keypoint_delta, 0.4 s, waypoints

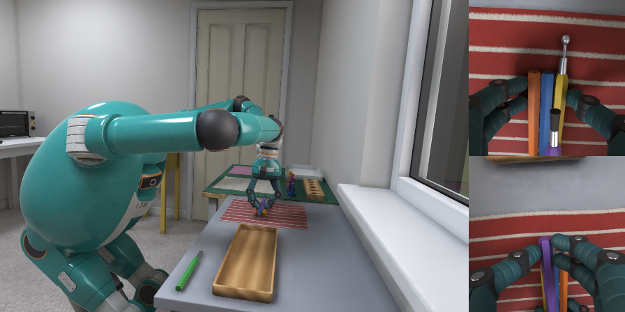R 100 279 904, -5 100 0, -98 -5 19, 10, tips 0 -14 145, 12 12 146, -12 13 146. L 115 315 1040, -1 100 0, 98 1 -19, 39, tips 0 29 146, 12 -28 147, -12 -28 147. Base. Camera 335, 1 14 99, 100 -5 0

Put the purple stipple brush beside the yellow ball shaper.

R504513540490500502510501499t500505498i500495498m500496499 L500500500496500501504500499t500499500i500500500m500501500 B500500500
